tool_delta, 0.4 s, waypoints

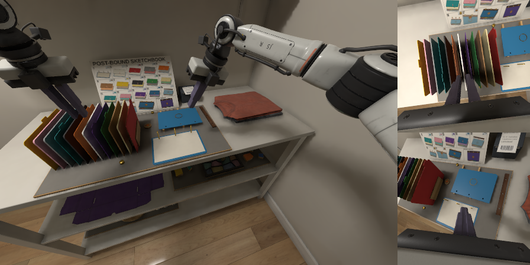R -28 260 470, -41 89 17, 85 31 44, 0. L -394 239 369, -6 98 21, 96 0 29, 16. Base. Camera 438, 0 66 75, 100 0 0

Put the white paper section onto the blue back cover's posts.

R500500501500500500501 L508501562499499499499 B500500500
